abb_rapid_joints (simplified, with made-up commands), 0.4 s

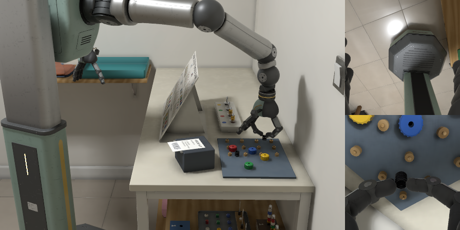R joints 63 94 -99 71 -56 13 -9, 272 -740 58, 0 0 -100, 17 98 0, 10, tips 0 -16 129, 23 91 138, 0 12 131, -23 91 139. L joints 95 36 -116 112 -67 -5 -105, 454 171 112, 0 0 -100, 0 -100 0, 126, tips 0 76 145, 23 -74 147, 0 -74 147, -23 -74 147. Torso joints 808. Base. Camera -1171 -1075 721, 83 41 -37, 44 -90 -1
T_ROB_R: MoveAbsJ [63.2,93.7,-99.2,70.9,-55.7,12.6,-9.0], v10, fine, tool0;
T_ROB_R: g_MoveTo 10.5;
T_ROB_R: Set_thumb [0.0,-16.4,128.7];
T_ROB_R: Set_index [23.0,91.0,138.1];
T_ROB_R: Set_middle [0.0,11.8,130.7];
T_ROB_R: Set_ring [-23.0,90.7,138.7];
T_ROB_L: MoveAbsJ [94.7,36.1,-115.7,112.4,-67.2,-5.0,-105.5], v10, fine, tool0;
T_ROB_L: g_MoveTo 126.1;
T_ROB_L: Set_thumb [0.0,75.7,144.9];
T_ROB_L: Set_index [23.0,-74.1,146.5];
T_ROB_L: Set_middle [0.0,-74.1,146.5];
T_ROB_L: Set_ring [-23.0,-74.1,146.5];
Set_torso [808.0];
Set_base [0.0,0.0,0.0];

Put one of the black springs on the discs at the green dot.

T_ROB_R: MoveAbsJ [63.8,94.4,-97.7,71.6,-57.9,12.0,-10.0], v20, fine, tool0;
T_ROB_R: g_MoveTo 0.0;
T_ROB_R: Set_thumb [0.0,-14.7,128.0];
T_ROB_R: Set_index [23.0,90.9,137.7];
T_ROB_R: Set_middle [0.0,9.5,128.5];
T_ROB_R: Set_ring [-23.0,95.0,135.1];
Set_base [-0.1,-0.1,0.0];
